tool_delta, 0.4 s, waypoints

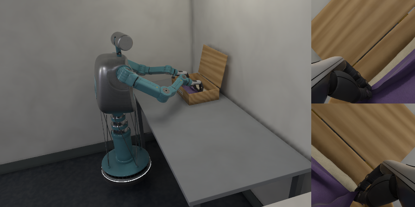R 302 889 1973, 36 93 11, 89 -37 27, 0, tips 14 42 124, 22 50 125, 2 46 125. L 219 888 2210, 39 92 10, -88 40 -24, 0, tips 15 -40 126, 21 -51 126, 2 -48 125. Base. Camera 963, -4 44 90, 100 8 0

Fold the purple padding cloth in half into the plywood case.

R500490509501500500500t505528486i498483492m502491494 L500513509498500500501t504467485i498521490m502509495 B500500500
